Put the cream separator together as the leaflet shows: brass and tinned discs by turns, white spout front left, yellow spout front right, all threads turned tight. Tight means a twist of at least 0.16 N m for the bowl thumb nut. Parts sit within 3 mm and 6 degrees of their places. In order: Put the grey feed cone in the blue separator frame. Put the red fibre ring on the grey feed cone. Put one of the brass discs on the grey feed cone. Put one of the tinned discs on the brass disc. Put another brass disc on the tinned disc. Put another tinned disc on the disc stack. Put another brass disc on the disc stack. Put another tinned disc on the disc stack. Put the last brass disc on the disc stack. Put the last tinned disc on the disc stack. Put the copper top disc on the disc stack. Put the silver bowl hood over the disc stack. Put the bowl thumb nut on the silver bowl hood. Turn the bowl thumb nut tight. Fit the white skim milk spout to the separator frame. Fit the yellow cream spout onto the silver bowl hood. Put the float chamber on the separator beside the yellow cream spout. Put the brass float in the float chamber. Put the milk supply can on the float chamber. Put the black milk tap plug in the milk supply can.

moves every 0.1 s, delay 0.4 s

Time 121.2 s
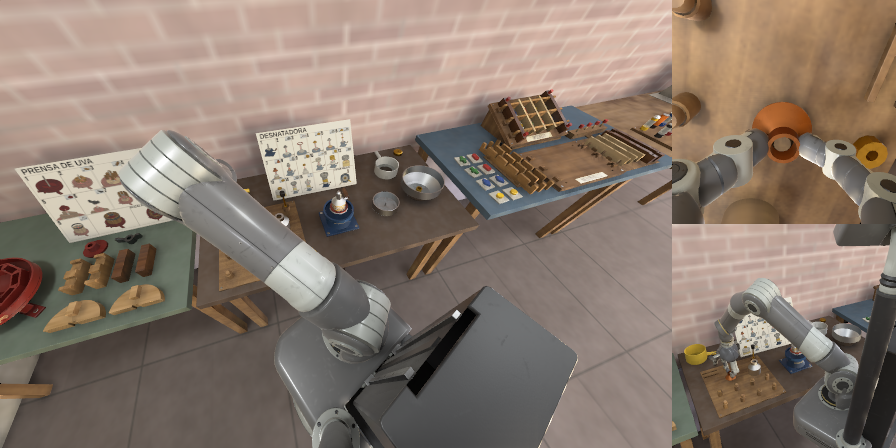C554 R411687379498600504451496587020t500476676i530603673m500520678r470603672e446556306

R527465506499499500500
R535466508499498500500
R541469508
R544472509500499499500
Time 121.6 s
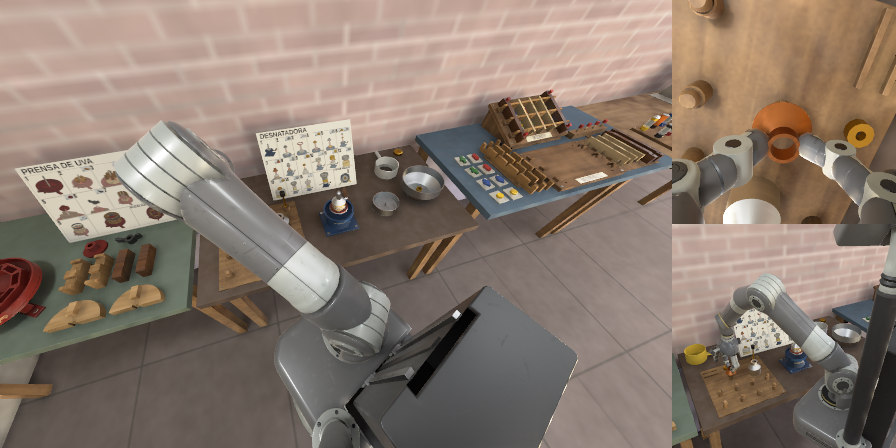C554 R414676379498600504451496587020t500476676i530597675m500520678r470595676e453549303

R545475509500499499500
R546478510500499499500e523487497
R547480511500499499500
R547482510499499499500
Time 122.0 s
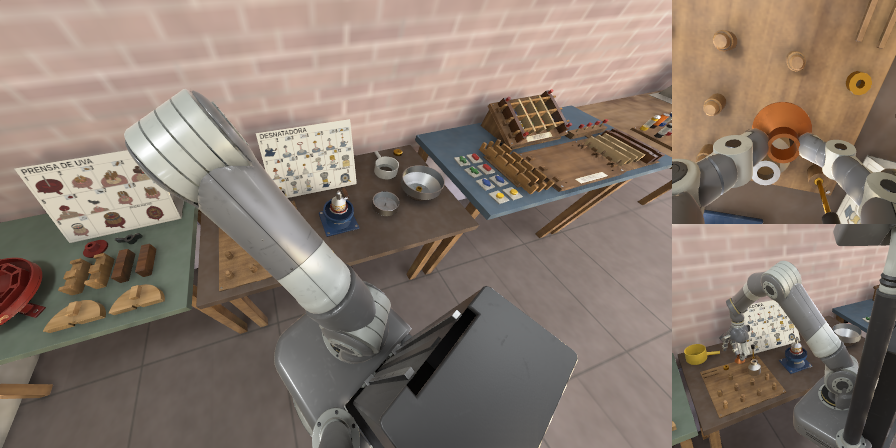C554 R430661382498600503450496586020t500476676i530594676m500520678r470594676e466540302

R548484510499498499500
R550486510
R550487510500499500500
R549489510500499500500
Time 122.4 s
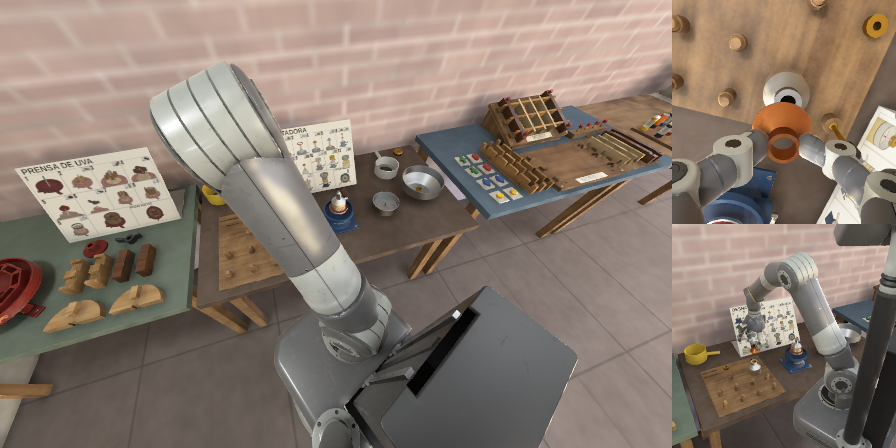C554 R450652387498600504448495585020t500476676i530594676m500520678r470594676e477534301

R550491511500499499500
R549493511500499499500
R546496510
R542498508500499499500
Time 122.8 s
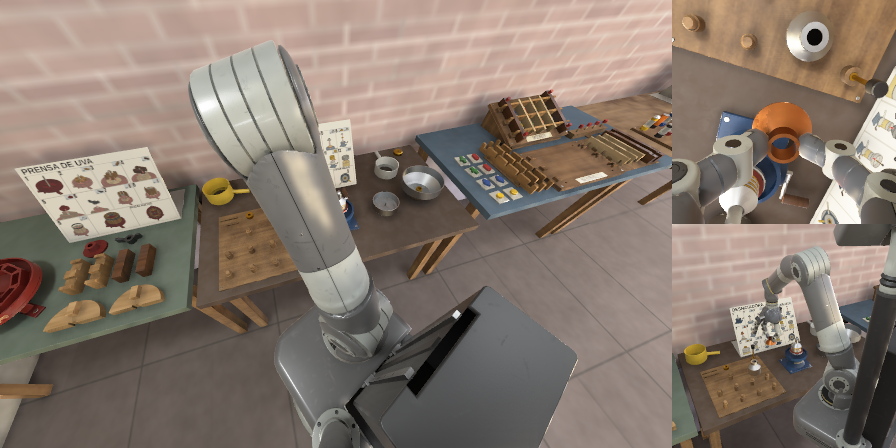C554 R472645391497600504446496584020t500476676i530594676m500520678r470594676e486531302

R533500507e502502508
R525501505e500503507
R517501504
R512501503
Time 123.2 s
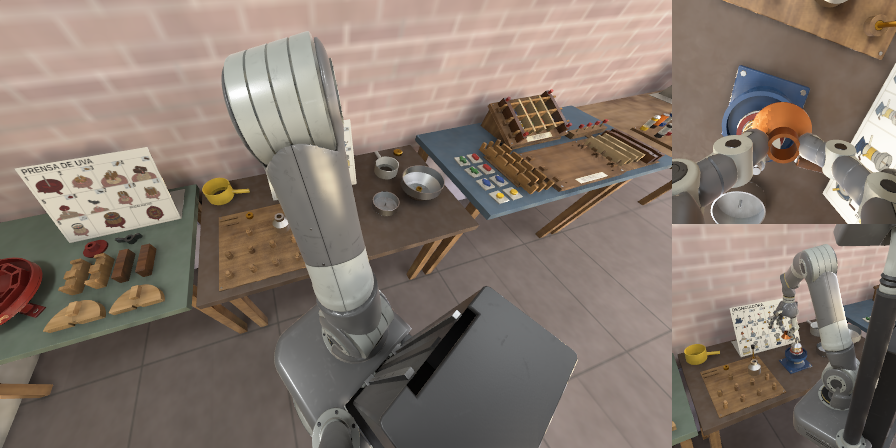C554 R493643396498600503445496583020t500476676i530594676m500520678r470594676e491531305

hold
hold
R500500500
hold
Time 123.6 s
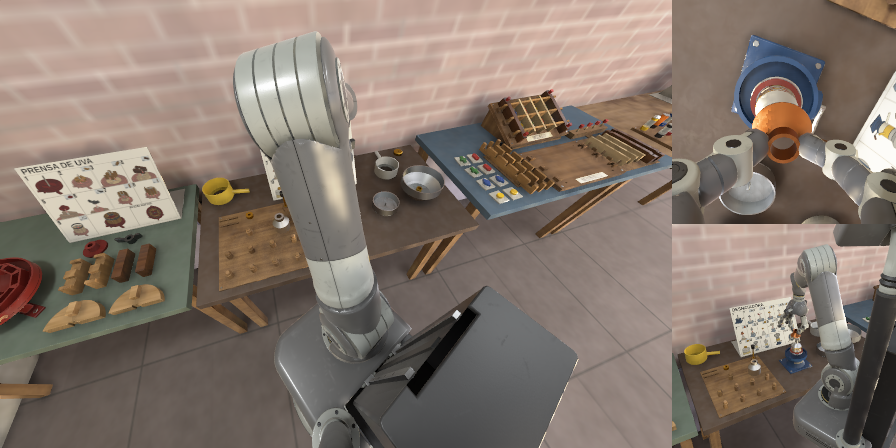C554 R503643398498600503444496583020t500476676i530594676m500520678r470594676e492531307

hold
R500503499
R500507499
R500512499
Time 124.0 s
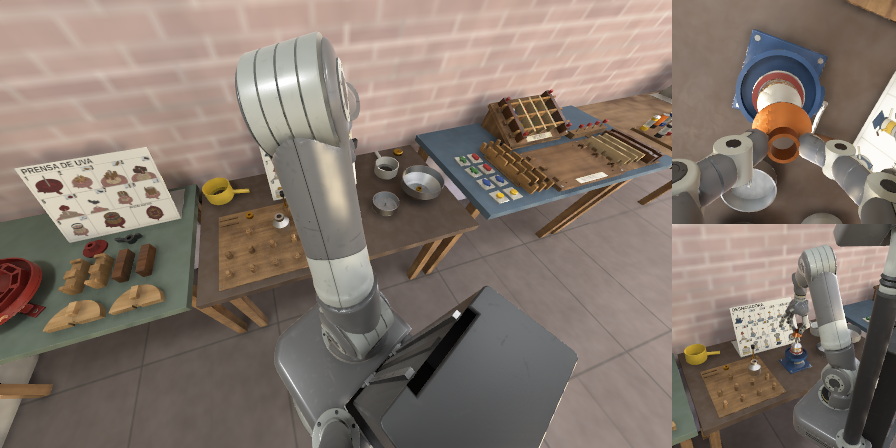C554 R504643398499600504444496583020t500476676i530594676m500520678r470594676e492532308

R500517500500500501500
R500520500
R501521500
R500520500500500500500
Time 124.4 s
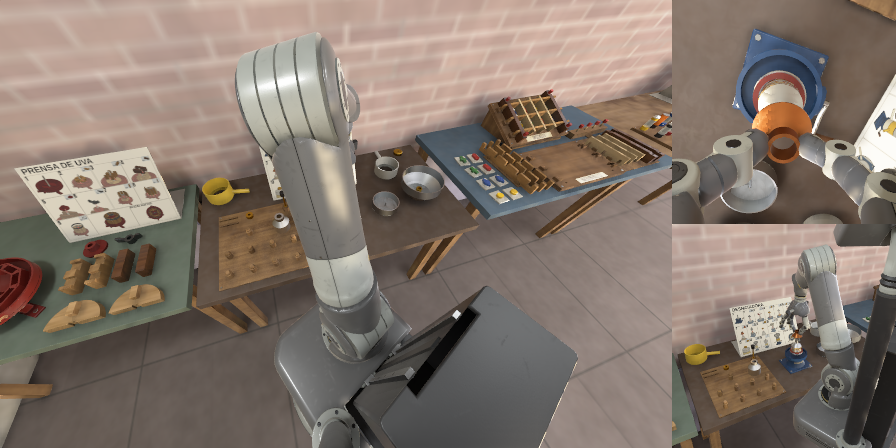C554 R505646398499600504444496583020t500476676i530594676m500520678r470594676e491532309

R500518500
R500514500
R500508500t500506498m500492497
R500503500t500502499m500497499
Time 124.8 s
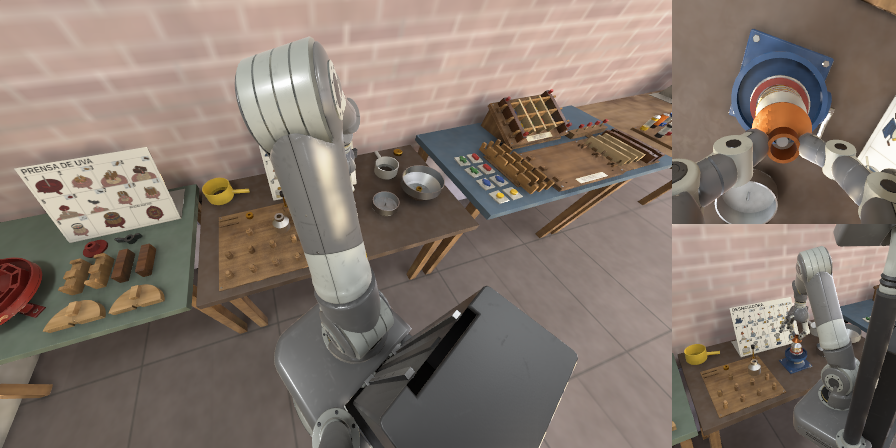C554 R505654398498600503444496583020t500476676i530594676m500520678r470594676e489535313

R500501500t500499500m500501500
Rt500498500m500502500
Rt500497500m500503500
Rt500497500
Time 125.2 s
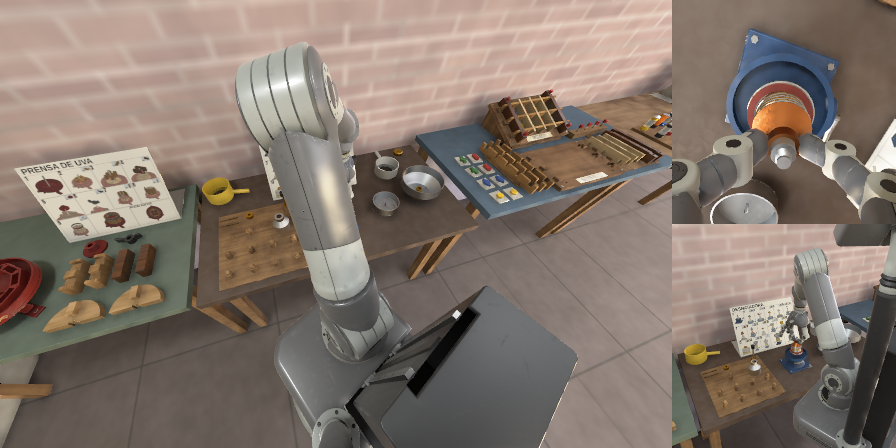C554 R505660398498600503444496583020t500476676i530594676m500520678r470594676e488536315

Rm500502500
Rt500499500i500513494m500502500r500513494
Ri500517491m500502500r500520489
Ri500517490r500523486
Ri500516489
Ri500514490r500512491
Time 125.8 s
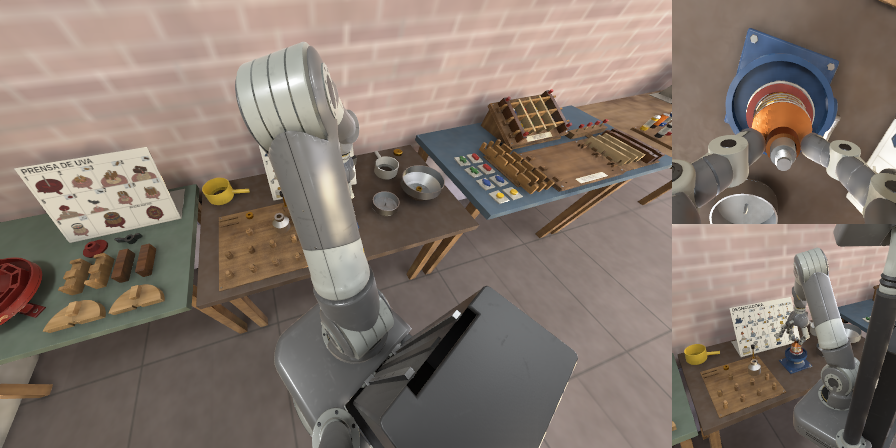C554 R505660398498600503444496583028t500472676i530596675m500524678r470596676e488536315

Ri500511492r500507494
R500499500t500495500i500506495m500504500r500505495
R500495500
R499489500t500496500i500501499m500504500r500502498
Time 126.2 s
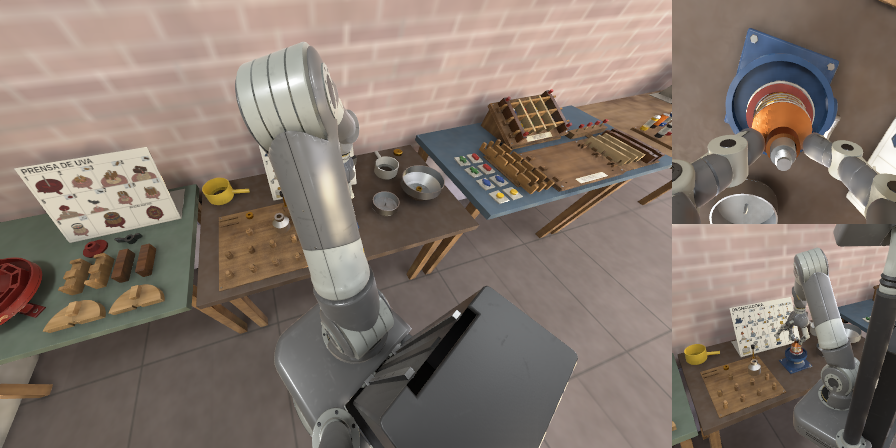C554 R505660398498600503444496583029t500472676i530618662m500526678r470619662e488536315

R495481499i500503497
R490476498
R480482497499499500500
R469491495t500496500m500504500
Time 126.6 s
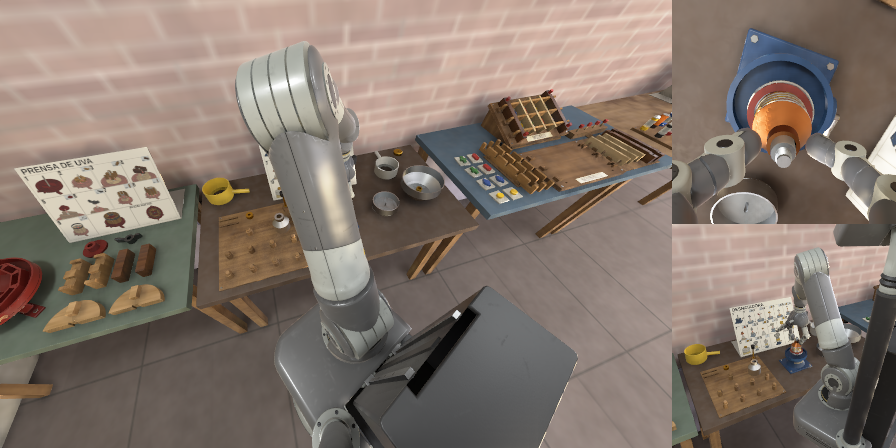C554 R504658398498600503444496583037t500468676i530622660m500529678r470624657e489535314

R459503494499498499500t500487500m500513500e486501493
R453511493500498499500t500479500m500521500e481504496
R451518492500498500500t500481500e480506499
R452521492500498500500
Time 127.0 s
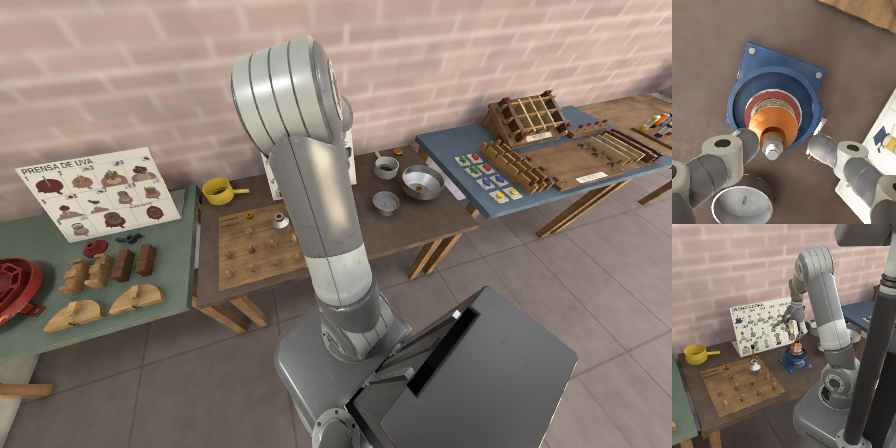C554 R496650396498600503443496582039t500468676i530622659m500530678r470625657e489533308

R454523493500498500500
R454524493500497500500
R454525493
R455524493500498501500
